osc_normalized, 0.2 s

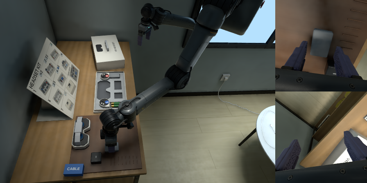R 463 11 200, 0 0 -100, 0 100 0, 94. L 201 688 58, 0 0 -100, -64 77 0, 58. Base. Camera -76 994 882, 33 -60 -73, -83 -55 8

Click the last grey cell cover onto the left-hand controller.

[0.000, 0.000, 0.000, 0.000, 0.000, 0.000, -1.00, -0.001, 0.001, -0.100, -0.001, -0.001, 0.014, -0.24, 0.000, 0.000, 0.000]
